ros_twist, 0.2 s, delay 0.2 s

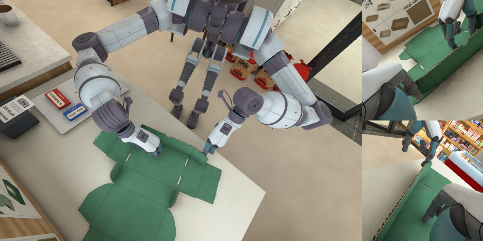R 775 -61 23, 0 0 -100, 4 100 0, 41, tips 21 16 153, 21 99 155, 9 54 93. L 657 181 48, 1 0 -100, -98 21 -1, 49, tips 22 -10 153, 22 -105 155, 9 -54 93. Base. Camera 1017 53 740, -52 -4 -85, -33 93 16

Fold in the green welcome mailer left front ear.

right_twist: {linear: {x: 0.000, y: 0.000, z: 0.000}, angular: {x: 0.00, y: 0.00, z: 0.00}}
right_gripper: {position: 0.046}
right_thumb: {thumb_x: 0.000, thumb_y: 0.000, thumb_z: 0.000}
right_index: {index_x: 0.000, index_y: 0.000, index_z: 0.000}
right_middle: {middle_x: 0.000, middle_y: 0.000, middle_z: 0.000}
left_twist: {linear: {x: 0.112, y: -0.079, z: 0.009}, angular: {x: 0.00, y: 0.00, z: 0.00}}
left_gripper: {position: 0.038}
left_thumb: {thumb_x: 0.005, thumb_y: -0.014, thumb_z: -0.020}
left_index: {index_x: 0.006, index_y: 0.014, index_z: -0.024}
left_middle: {middle_x: 0.000, middle_y: 0.000, middle_z: 0.000}
cmd_vel: {linear: {x: 0.000, y: 0.000}, angular: {z: 0.00}}
